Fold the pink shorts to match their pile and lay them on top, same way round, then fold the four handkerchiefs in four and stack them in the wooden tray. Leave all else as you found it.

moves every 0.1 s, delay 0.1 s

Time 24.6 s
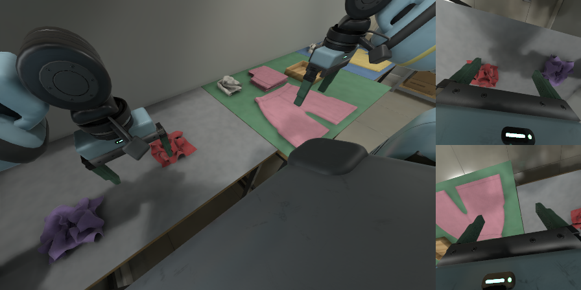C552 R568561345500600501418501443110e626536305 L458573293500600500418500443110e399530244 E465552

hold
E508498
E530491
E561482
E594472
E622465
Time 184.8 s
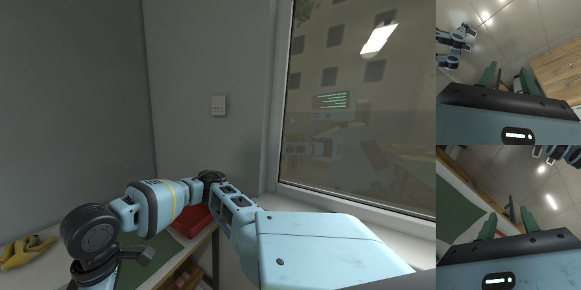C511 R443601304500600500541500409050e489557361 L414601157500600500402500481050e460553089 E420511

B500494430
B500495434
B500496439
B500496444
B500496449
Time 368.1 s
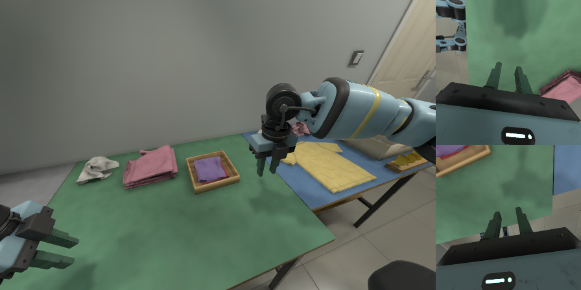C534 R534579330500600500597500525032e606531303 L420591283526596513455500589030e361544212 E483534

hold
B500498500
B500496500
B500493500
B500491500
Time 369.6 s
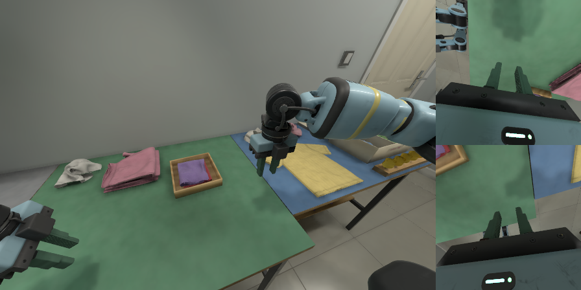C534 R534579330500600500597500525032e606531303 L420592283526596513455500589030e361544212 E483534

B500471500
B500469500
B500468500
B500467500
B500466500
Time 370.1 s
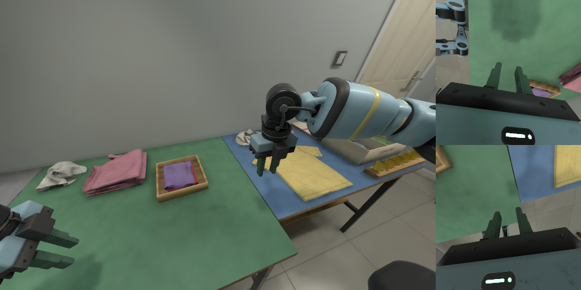C534 R534579330500600500597500525032e606531302 L420591283526596513455500589030e361544212 E483534

B500465500
B500464500
B500463500
B500462500
B500461500
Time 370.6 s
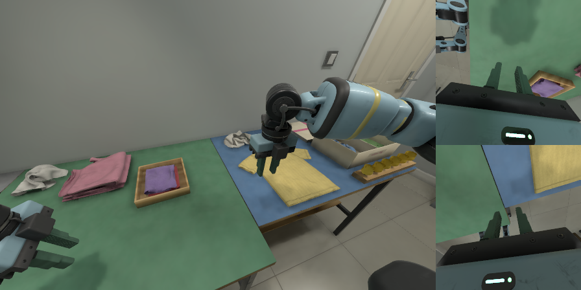C534 R534579330500600500597500525032e606531302 L420591283526596513455500589030e361544212 E483534

B500461500
B500461499
B500460499
B500459500
B500459500
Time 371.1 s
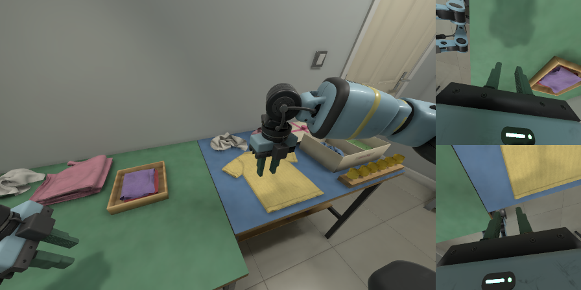C534 R534579330500600500597500525032e606531303 L420592283526596513455500589030e361544212 E483534

B500460500
B500460500
B500460500
B500460500
B500460500
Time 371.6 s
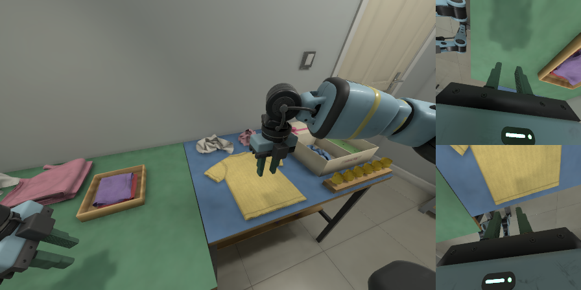C534 R534579330500600500597500525032e606531302 L420592283526596513455500589030e361544212 E483534

B500461500
B500461500
B500462500
B500463500
B500464500
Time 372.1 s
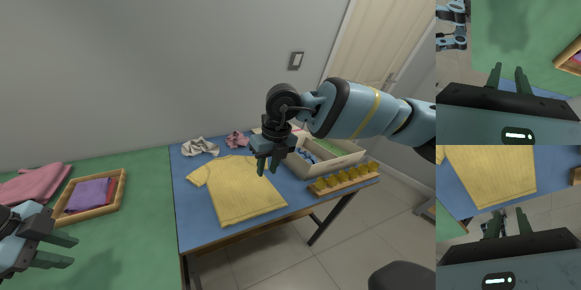C534 R534579330500600500597500525032e606531302 L420591283526596513455500589030e361544212 E483534

B500465500
B500466500
B500467500
B500468500
B500470500
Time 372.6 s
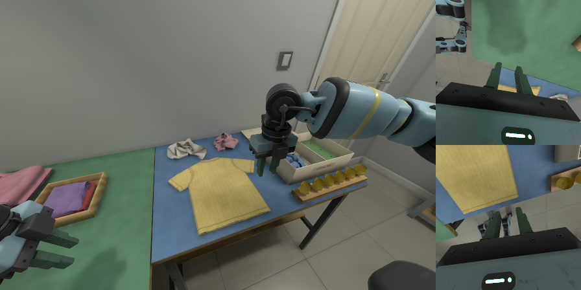C534 R534579330500600500597500525032e606531302 L420591283526596513455500589030e361544212 E483534

B500471500
B500473500
B500475500
B500476500
B500477500
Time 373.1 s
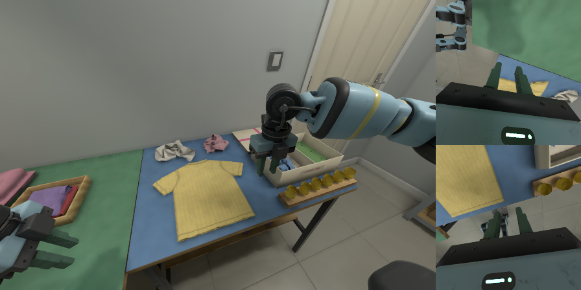C534 R534579330500600500597500525032e606531302 L420591283526596513455500589030e361544212 E483534

B500479500
B500482500
B500484500
B500485500
B500487500
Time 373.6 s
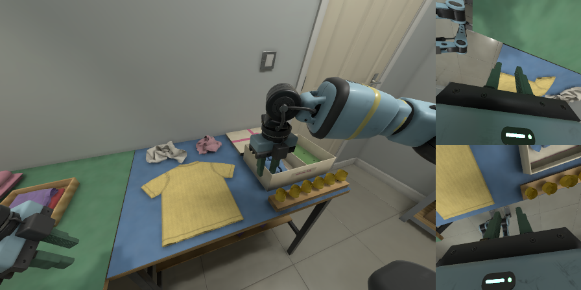C534 R534579330500600500597500525032e606531302 L420591283526596513455500589030e361544212 E483534

B500489500
B500492500
B500494500
B500496500
hold
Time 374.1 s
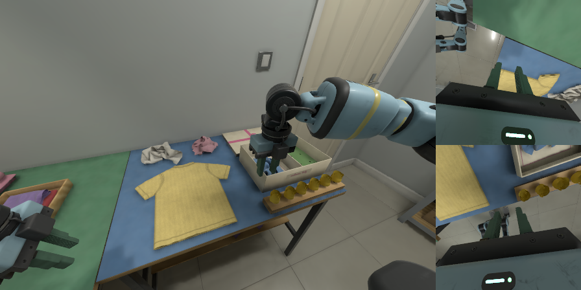C534 R534579330500600500597500525032e606531302 L420591283526596513455500589030e361544212 E483534

B500498500
B502494500
B506488500
B509481500
B511475500
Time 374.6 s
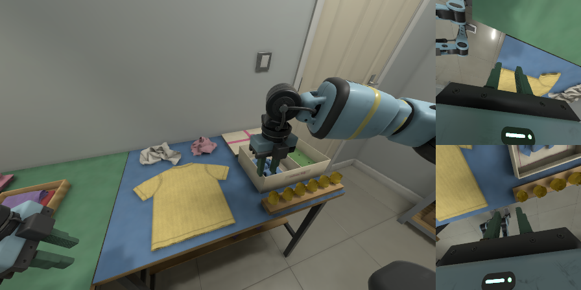C534 R534578330500600501597499525032e607531303 L420592283526596513455500589030e361544213 E483534

B513471500
B515469499
B516467499
B516465500
B516465501
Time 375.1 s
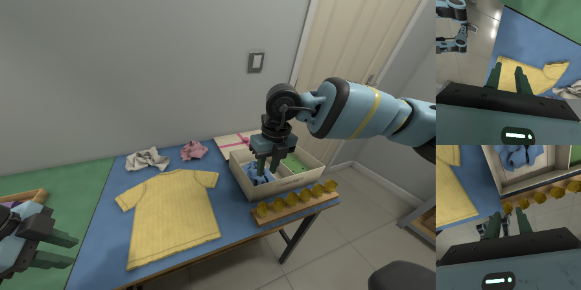C534 R534578330500600500597500525032e606531303 L420592283526596513455500589030e361544212 E483534

B515467500
B514470500
B512473500
B510478500
B507484500
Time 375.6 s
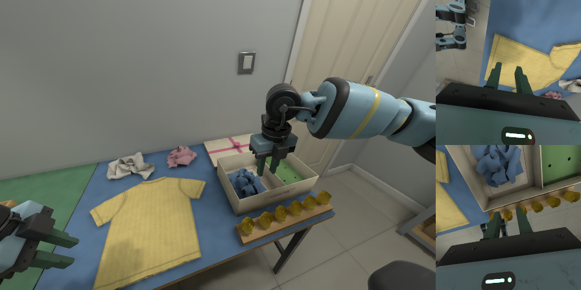C534 R534579330500600500597500525032e606531302 L420592283526596513455500589030e361544212 E483534

B505490500
R499500499500500500500
R499500499
hold
hold
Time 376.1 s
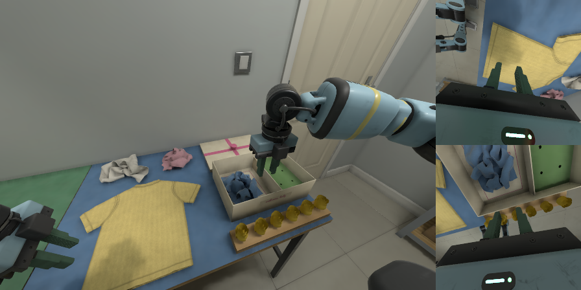C534 R534579330500600500597500525032e606531302 L420591283526596513455500589030e361544212 E483534

hold
hold
hold
hold
B503498500
B511493501
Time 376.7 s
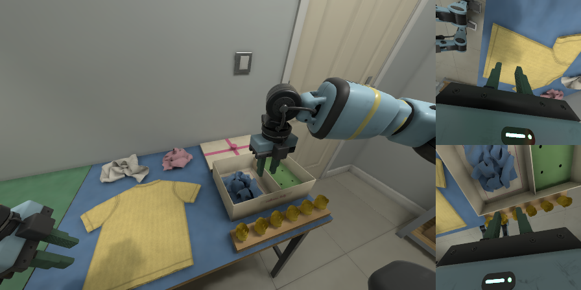C534 R534579330500600500597500525032e606531302 L420591283526596513455500589030e361544212 E483534

B523485501
B534477501
B542471502
B546469502
B546469502
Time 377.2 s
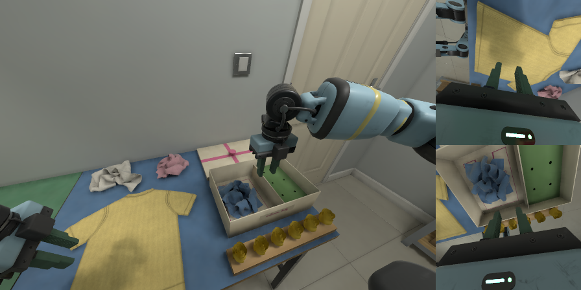C534 R534579330500600500597500525032e606531302 L420591283526596513455500589030e361544212 E483534

B543472502
B536477502
B525483501
B513491501
hold
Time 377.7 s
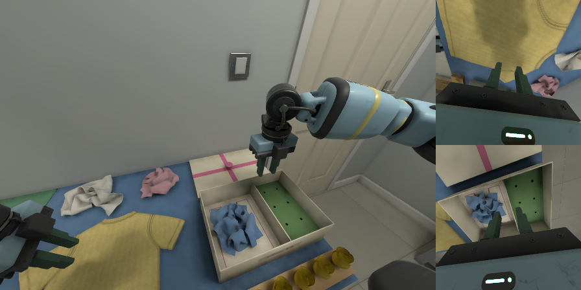C534 R534579330500600500597500525032e606531301 L420592282526596513455500589030e361544211 E483534

hold
hold
hold
hold
hold
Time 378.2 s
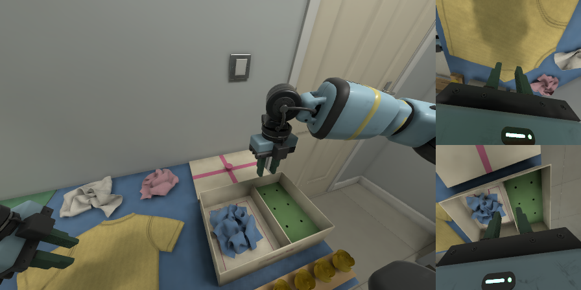C534 R534579330500600500597500525032e606531302 L420591283526596513455500589030e361544212 E483534

hold
L500500507500503501500
L501500515500506502500
L502501522499509503500
L502501526499511504500
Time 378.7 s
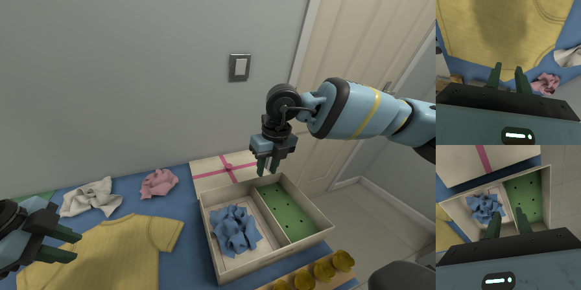C534 R534579330500600500597500525032e606531303 L420591286525596512459499591030e362544216 E483534

L502501529499513504500
L502501531499514504500
L502502531499514505500
L502502529500513505500e517495532
L502502527500513505500
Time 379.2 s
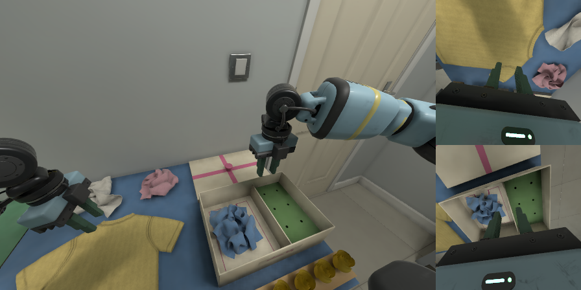C534 R534579330500600500597500525032e606531302 L422592301520598504482499598030e369544234 E483534

L502502526500514505500
L502503525499514505500
L501503525500514504500
L502503524501514504500
L502504523501514504500
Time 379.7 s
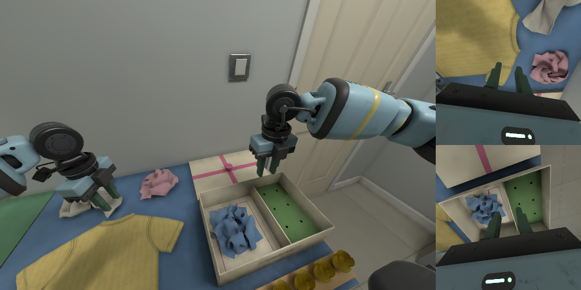C534 R534579330500600500597500525032e606531302 L423594316512599499508500600030e378543248 E483534

L502506523501514503500
L503508524502514502500
L503510524503514502500
L503512523503514502500e517502515
L503514521502514502500
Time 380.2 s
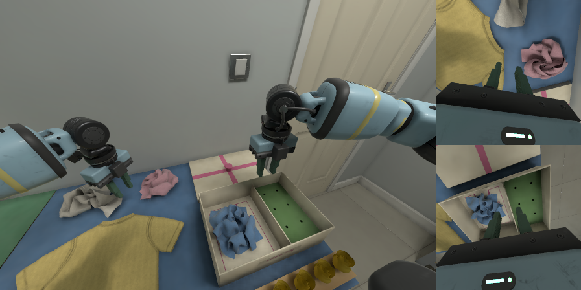C534 R534579330500600500597500525032e606531302 L424597329507600500535498594030e388544258 E483534

L502516519502514502500
L501518515502515502500
L501519511502514502500
L501521506502511502500
L500521502502507501500
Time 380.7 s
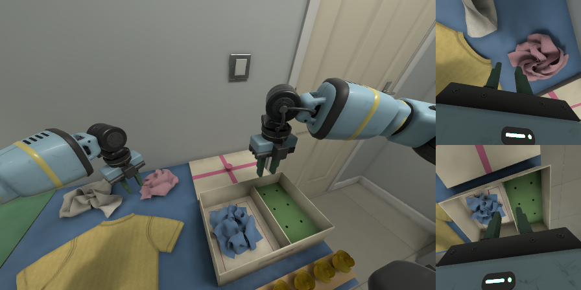C534 R534579330500600500597500525032e606531302 L426606338503600502559497581030e396548264 E483534

L500521501
L500518500
L501511500500500500500
L500503500
hold
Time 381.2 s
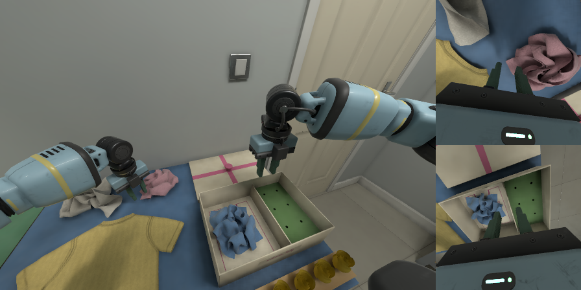C534 R534579330500600500597500525032e606531302 L426616338503600503564496577030e397553264 E483534

hold
hold
L500504500
L500508501
L500509501
L500509501
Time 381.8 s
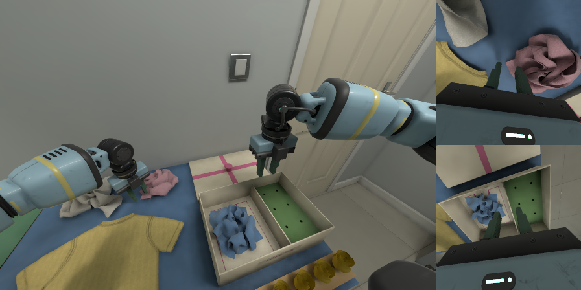C534 R534579330500600500597500525032e606531303 L426618339503600503564496577030e397554265 E483534

L501509501
L501508501e503501503
L500507501
L499506501
L500505500
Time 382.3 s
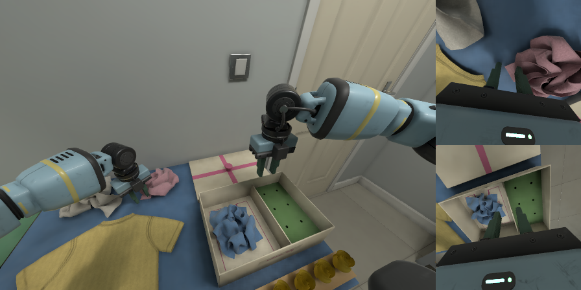C534 R534579330500600500597500525032e606531302 L426623339503600503564496577030e398555265 E483534

L500504500
L500504500
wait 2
L500504499
R498502498500501500500 L500503499
R496505493500503500500 L500500499
R493509487500505500504 L500497499
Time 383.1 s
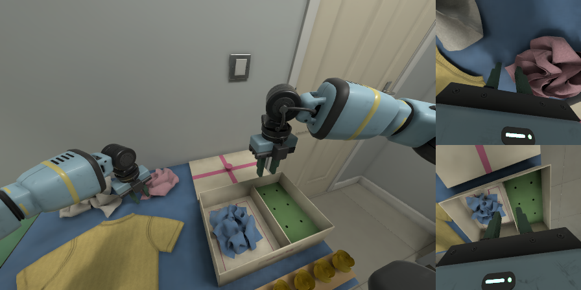C534 R534579330500600500597500524032e606531303 L426623339503600504564495577030e398556265 E483534

R491512483500506500500 L500493500
R490515481500507500500 L500490500
R490518480500508500500 L500489500
R490520480500509500506 L500489500
R491521481500509500500 L499489500
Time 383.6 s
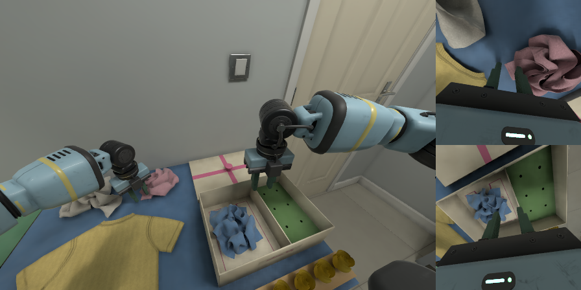C534 R529586321500600500599500513036e605533304 L426619339503600503564496577030e398554265 E483534

R492523481500509500500 L495489500
R493525481500508500500 L489487501
R493526482500507500500 L483487502
R494526485500507500500e494507504 L478490502
R496524490500507500500 L476494501
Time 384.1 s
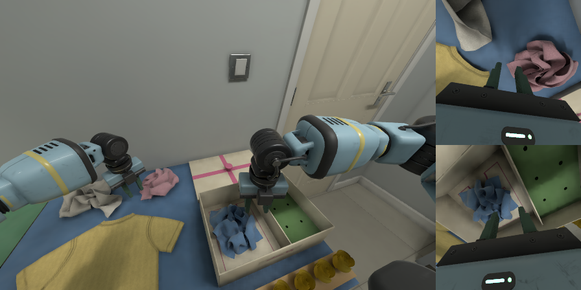C534 R525599310500600500600500497042e602539306 L421613340503600503564496577030e396551264 E483534

R499520495 L477498500
R500516498500502500500 L480502500e496497498
R500512500 L484504500
R500507500 L488503500
R500503500
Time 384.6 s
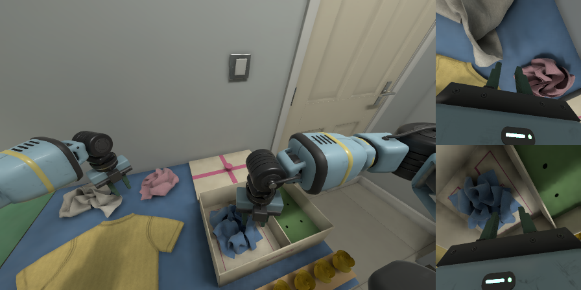C534 R524609307500600500599500489042e600542307 L410612340503600503564496577030e393550262 E483534

hold
L500500500
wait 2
R499500499501501500500 L500502500
R499501499501502500500 L500503500
R499501498500503500500 L500504500
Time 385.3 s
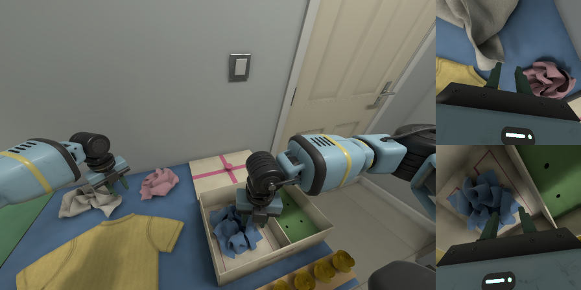C534 R524610307500600500599500489042e600543307 L409613340503600503564496577030e393551262 E483534

R498501498500504500500 L500504500
R498502498500505500500 L500505499
R498503499500505500500 L500505499
R499503499500504500500 L500505500
R499504499500504500500 L500504500
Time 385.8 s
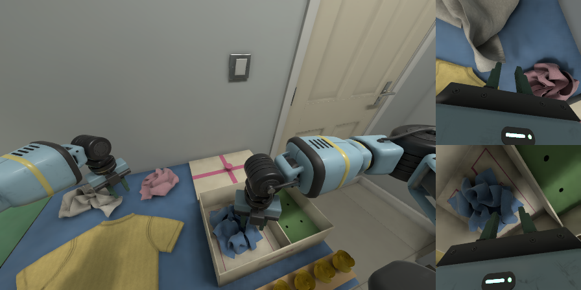C534 R523611306500600500598500481042e599543308 L409615340503600503564496577030e393552262 E483534

R499505499500504500500 L500505500
R500505500500504500496 L499505500
R500507500 L499505500
R500509500 L500504500
R500510499 L500504499
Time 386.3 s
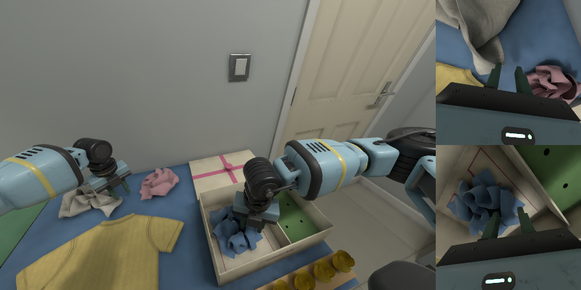C534 R522614306500600500597500475038e599545308 L408618340503600503564496577030e393553262 E483534

R500509500 L500504499
R500508500
R500505500 L500502500
R500502500
hold
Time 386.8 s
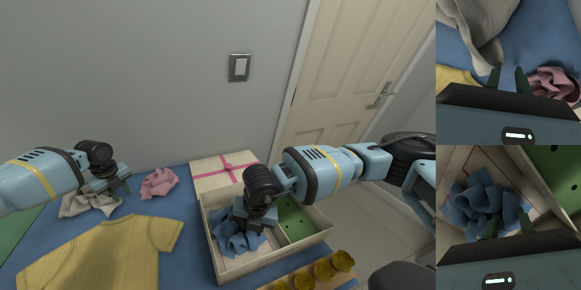C534 R522618306500600500597500475038e598547308 L408619339503600503564496577030e393554262 E483534

hold
hold
R500500500500500500490
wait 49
R500500500500500500490
R500500500500500500490
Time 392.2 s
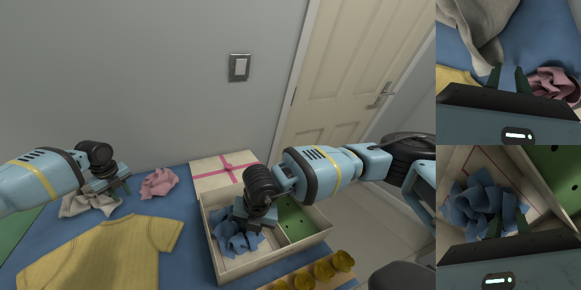C534 R522618306500600500597500475028e598547308 L408619339503600503564496577030e393554262 E483534

R500500500500500500490
hold
R500500500500500500495
hold
hold
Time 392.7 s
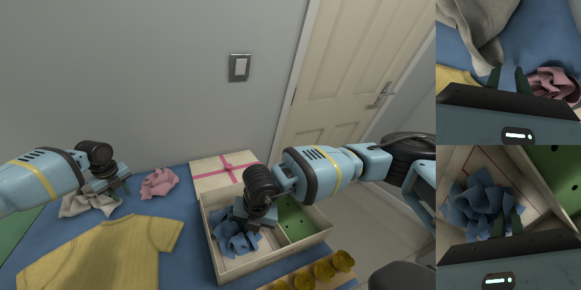C534 R522618306500600500597500475012e598547308 L408619339503600503564496577030e393554262 E483534

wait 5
R500498500500500500507 L500495500
R500496500500500500514 L500489500
R500494500 L500483500
R500493500 L500481499
R502491500 L501478497
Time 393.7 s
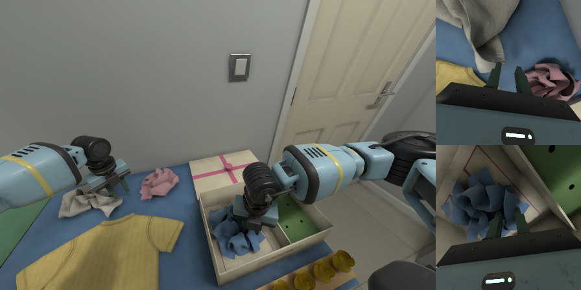C534 R522616306500600500597500475026e598547308 L408614339503600503564496577030e393552262 E483534

R504490499 L502476495
R505491498e504492498 L502476492
R506493498 L503478490e491486494
R506496497500499500500 L503482489499497499500
R507498497500497501500 L503483489498494499500
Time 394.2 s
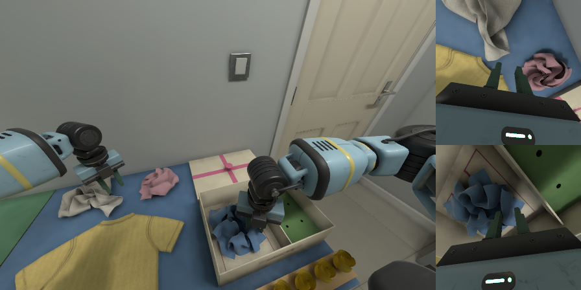C534 R525611305500600500597500475026e601543307 L410601335503600503563496577030e389546259 E483534

R509501497500497501500 L504487486497493498500
R509502496500496501500 L504487484497492498500
R509502495500496501500 L502489482497491498500
R509502496500496501500 L502489481497492497500
R507503497500496501500 L503490481497492497500
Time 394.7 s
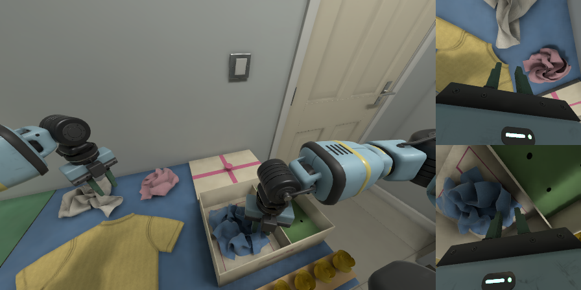C534 R529612303498600501598502482026e606544304 L411595327506600499551498586030e384542254 E483534

R505504497500496501500 L503490480497491498500
R503505498 L504491480497492497500
R501505499 L503491479497493495500e489495487
R500507500 L503492478497493495500
R500509500 L503492478498492495500
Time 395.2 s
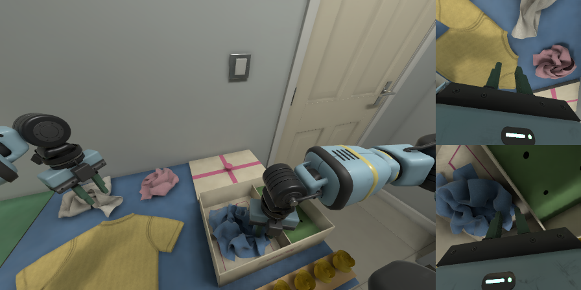C534 R531615302497600500599503486026e609545302 L413589316513599495538500593030e378541247 E483534

R500510500 L504492477498492494500
R500509500 L504492477498493494500
R500507500 L504492477498493495500
R499505501 L504493477498493495500
R499503501 L504493477499493494500
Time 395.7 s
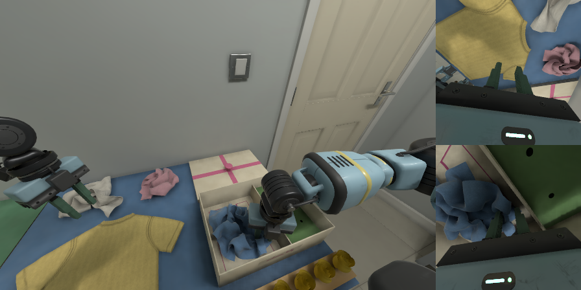C534 R531619302497600500599503486026e609547302 L415585303523597494524500597030e371541237 E483534

R498502500 L504493478499492494500
R497502500 L504494480499493495500e491497480
R497502500 L504495483499494496503
R498501500 L503496486499495497500
R498500501 L502497489499496497500
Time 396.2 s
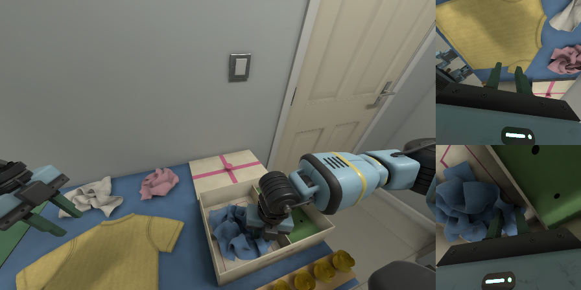C534 R530620303497600500599503486026e607548303 L417582293532595497511500599033e365541226 E483534

L501499494
R499500500
hold
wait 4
R500500500500500500491
hold
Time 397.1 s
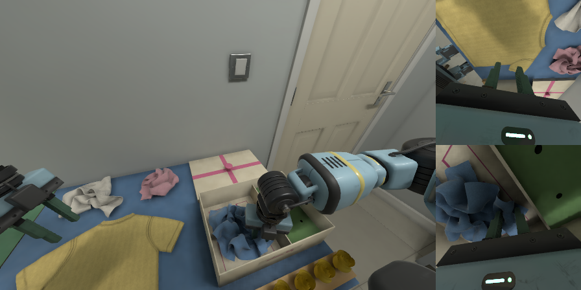C534 R529620303497600500599503486026e607548303 L417581290534594497509500600033e364541223 E483534

hold
hold
R500500500500500500491
hold
R500500500500500500495
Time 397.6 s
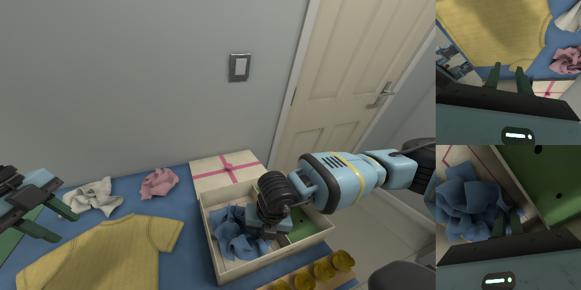C534 R529620303497600500599503486010e607548303 L417581290534594497509500600033e364541223 E483534

R500500500500500500495
hold
hold
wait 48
R498494501
R496486502
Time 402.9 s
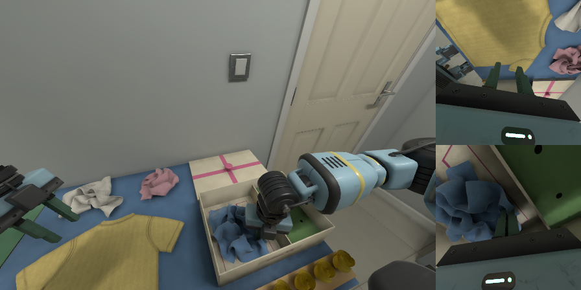C534 R529620303497600500599503486002e607548303 L417581290534594497509500600033e364541223 E483534

R493479502
R490475503500499500500
R488472503500498499500e490484506
R487470503500496499500e488481506
R486469502500495499500 L500500500
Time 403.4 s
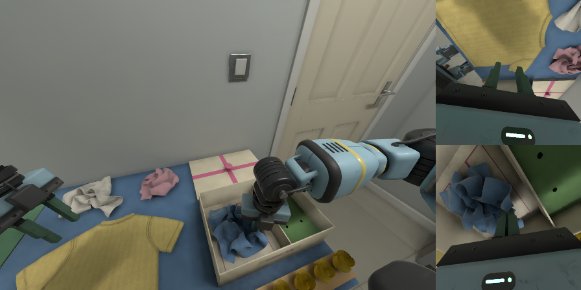C534 R525609304497600501599503487002e603543305 L417582290534594497509500600033e364541223 E483534

R485469502499495499500
R486470502499495499500
R488469502500494499500
R491468502500494499500
R493468503500495499500
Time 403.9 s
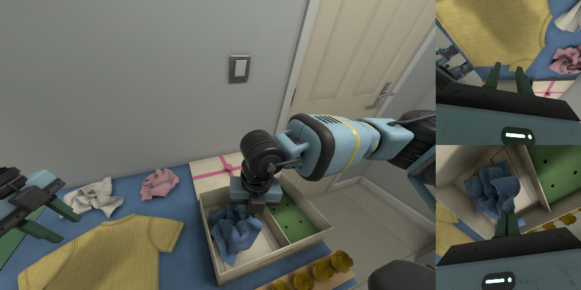C534 R518593305499600500600501497002e596535309 L417583291534594497509500600033e364542223 E483534

R495468503500495500500e494481498
R496467503500495500500
R496467503500495500500
R496466503500495500500
R497467502500495500500
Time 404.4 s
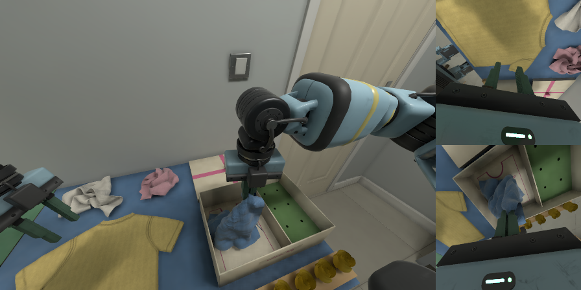C534 R515574306500600500600500507002e593525308 L417581290534594497509500600033e364541223 E483534

R497467501500495500500
R497467500500495498500
R497467500501495495500
R496467499501495494500e483478497 L500500500
R496467499501495494500e483477496
